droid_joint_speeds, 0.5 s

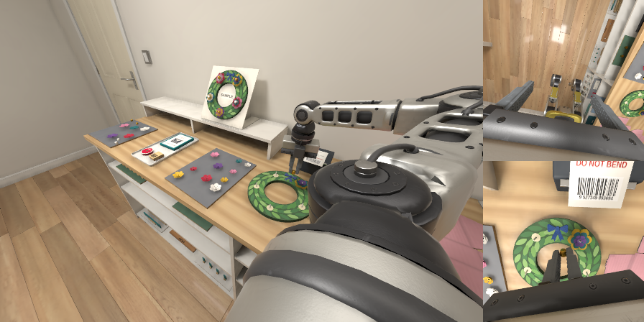R joints 75 120 -87 108 94 -78 62, 195 -570 79, 0 0 -100, -97 -26 0, 13. L joints 150 22 -120 84 -36 97 -130, 390 106 395, 0 0 -100, 0 -100 0, 110. Torso joints 377. Base. Head -56 35. Camera 90 -73 447, 46 -68 -57, -83 -56 0

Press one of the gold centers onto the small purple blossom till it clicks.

[-0.02, 0.17, -0.14, 0.02, -0.01, 0.13, -0.14, 1.00, 0.00, 0.00, 0.00, 0.00, 0.00, 0.00, 0.00, 0.00, 0.000, 0.000, 0.000, 0.000, 0.00, 0.00]
